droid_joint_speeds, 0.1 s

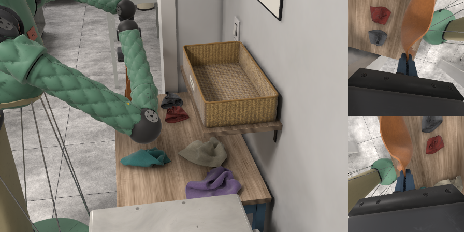R joints 55 15 -74 122 60 -100 8, 502 171 1069, 2 20 -98, 100 -3 1, 3. L joints 35 79 -48 136 79 -79 -32, 502 350 1076, 2 -19 -98, -100 -8 -1, 3. Torso joints 856. Base. Camera 495 -1550 1871, 9 85 -52, 99 -12 -3

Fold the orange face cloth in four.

[0.03, -0.05, -0.02, -0.01, 0.02, -0.05, -0.01, 0.99, -0.02, 0.03, -0.01, -0.04, 0.06, 0.01, -0.23, 0.97, 0.001, 0.000, 0.000, 0.00]
